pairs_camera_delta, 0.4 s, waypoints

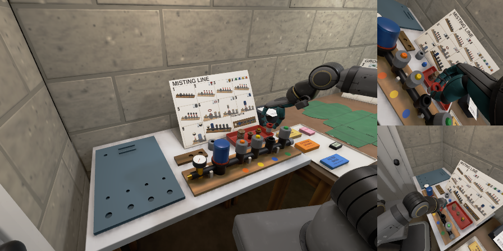R 292 -4 614, 2 87 50, -61 -38 69, 18, tips 13 24 104, 20 54 105, 6 55 105. Camera 1283, -3 -87 -50

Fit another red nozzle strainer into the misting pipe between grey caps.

position x=+22 y=+14 z=+20 rotation rx=+0.2 ry=+0.3 rz=-0.2 grip=-15 thumb thumb_x=+1 thumb_y=+10 thumb_z=-3 index index_x=-1 index_y=-5 index_z=-1 middle middle_x=+0 middle_y=-4 middle_z=-1
